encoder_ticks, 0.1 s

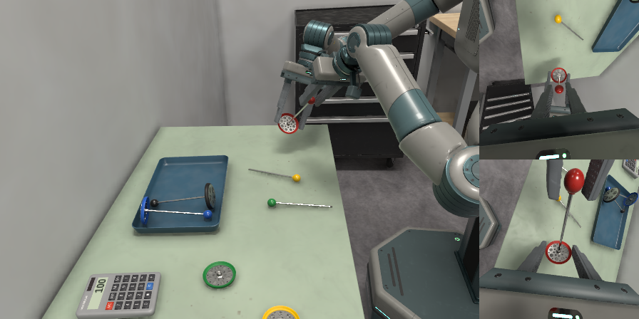R joints 53 9 -60 104 -136 92 -34, 594 109 100, 29 36 -89, 90 23 38, 66. L joints 33 50 -27 137 -115 79 173, 532 181 200, 45 -52 -72, 87 44 23, 33. Torso joints 776. Camera 508 1147 609, 20 -83 -52, -98 -19 -7
2647,2150,1366,3237,502,3096,1663,66,2426,2618,1744,3606,739,2947,4016,33,776

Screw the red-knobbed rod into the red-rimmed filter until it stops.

2647,2150,1366,3237,502,3096,1663,56,2426,2618,1744,3604,740,2947,4014,0,776
